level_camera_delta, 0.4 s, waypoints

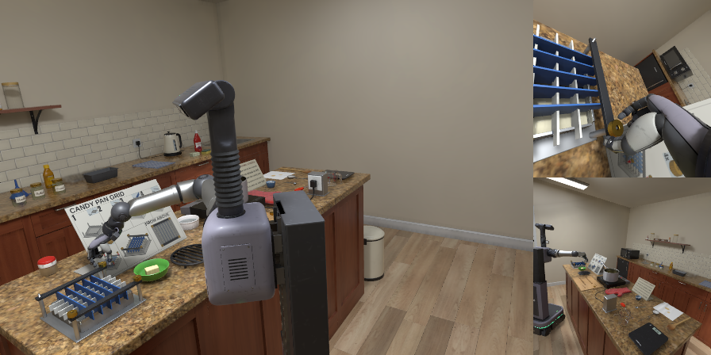R -616 568 1147, 0 100 0, -100 0 -4, 22, tips 12 15 105, 13 63 105, 6 36 62, -8 34 55. Base. Camera 657, -2 26 97, 100 8 0

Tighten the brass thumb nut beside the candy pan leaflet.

R496499500501436502501t500500500i500500500m500501500r500500499 B500500500
